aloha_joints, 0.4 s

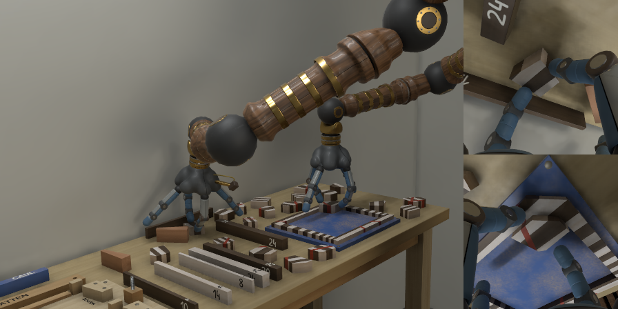R joints 31 67 -105 105 63 -82 -110, 570 -22 47, 1 0 -100, -99 -16 -1, 58, tips 0 -39 178, 129 0 170, 0 39 178, -130 0 169. L joints 63 60 -95 92 52 -77 18, 725 390 36, 21 2 -98, -95 24 -20, 38, tips 0 27 178, 144 0 159, 0 -30 178, -145 0 159. Torso joints 431. Base. Camera -682 1307 590, 78 -59 -21, -61 -79 -4
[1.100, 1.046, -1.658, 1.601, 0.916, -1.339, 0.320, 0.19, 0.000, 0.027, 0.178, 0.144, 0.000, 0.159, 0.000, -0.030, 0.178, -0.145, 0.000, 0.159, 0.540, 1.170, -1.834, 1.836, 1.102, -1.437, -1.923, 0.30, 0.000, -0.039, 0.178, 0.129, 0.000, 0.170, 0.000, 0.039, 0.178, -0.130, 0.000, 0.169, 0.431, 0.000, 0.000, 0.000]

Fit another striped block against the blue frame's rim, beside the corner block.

[1.100, 1.056, -1.656, 1.614, 0.925, -1.350, 0.328, 0.11, 0.000, 0.018, 0.174, 0.131, 0.000, 0.169, 0.000, -0.015, 0.172, -0.132, 0.000, 0.168, 0.572, 1.223, -1.771, 1.853, 1.166, -1.486, -1.931, 0.31, 0.000, -0.040, 0.178, 0.145, 0.000, 0.158, 0.000, 0.040, 0.179, -0.145, 0.000, 0.159, 0.431, 0.000, 0.000, 0.000]
